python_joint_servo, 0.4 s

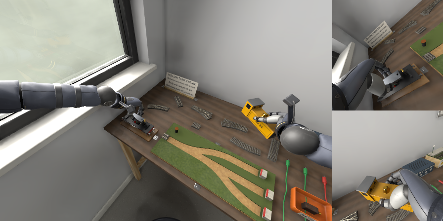R joints 19 83 -37 133 13 -74 154, 502 -398 191, 74 20 -64, 26 -96 0, 41, tips 15 14 124, 21 70 126, 4 70 125, -13 70 122, -27 70 109. L joints 100 41 -123 97 73 -29 34, 590 146 97, -1 0 -100, -82 57 0, 20, tips 15 -29 124, 24 -64 125, 6 -64 125, -10 -43 56, -22 -42 50. Torso joints 748. Base. Camera 131 0 611, 70 0 -72, 0 -100 0
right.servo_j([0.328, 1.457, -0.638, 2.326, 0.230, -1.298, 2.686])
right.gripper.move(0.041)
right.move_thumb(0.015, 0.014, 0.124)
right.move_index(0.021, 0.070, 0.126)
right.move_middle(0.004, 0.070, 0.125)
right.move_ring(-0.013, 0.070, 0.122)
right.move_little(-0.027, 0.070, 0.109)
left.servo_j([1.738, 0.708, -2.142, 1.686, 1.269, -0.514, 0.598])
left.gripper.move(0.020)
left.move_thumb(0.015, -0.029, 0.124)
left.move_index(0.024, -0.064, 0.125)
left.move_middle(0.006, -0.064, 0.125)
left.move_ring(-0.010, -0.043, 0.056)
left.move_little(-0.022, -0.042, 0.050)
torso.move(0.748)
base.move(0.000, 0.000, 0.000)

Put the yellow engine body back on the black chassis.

right.servo_j([0.333, 1.455, -0.636, 2.326, 0.236, -1.302, 2.680])
right.gripper.move(0.026)
right.move_thumb(0.016, 0.036, 0.120)
right.move_index(0.020, 0.059, 0.123)
right.move_middle(0.004, 0.064, 0.123)
right.move_ring(-0.012, 0.067, 0.121)
left.servo_j([1.745, 0.698, -2.169, 1.679, 1.268, -0.491, 0.608])
left.gripper.move(0.005)
left.move_thumb(0.018, -0.052, 0.117)
left.move_index(0.022, -0.052, 0.121)
left.move_middle(0.005, -0.053, 0.121)
left.move_little(-0.022, -0.042, 0.051)
torso.move(0.746)
